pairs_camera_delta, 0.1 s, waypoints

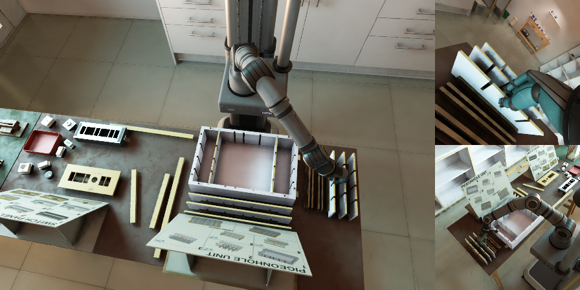R 429 126 1034, 8 47 88, 98 12 -15, 1, tips 13 33 104, 18 47 105, 3 47 105. Base. Camera 1079, -8 -47 -88

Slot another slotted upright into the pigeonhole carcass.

position x=+0 y=-3 z=-5 rotation rx=+0.1 ry=+0.3 rz=+0.0 grip=-1 thumb thumb_x=+5 thumb_y=+34 thumb_z=-21 index index_x=-2 index_y=-22 index_z=-12 middle middle_x=+1 middle_y=-12 middle_z=-7 | base forward=+1 left=+0 turn_left=+0.0
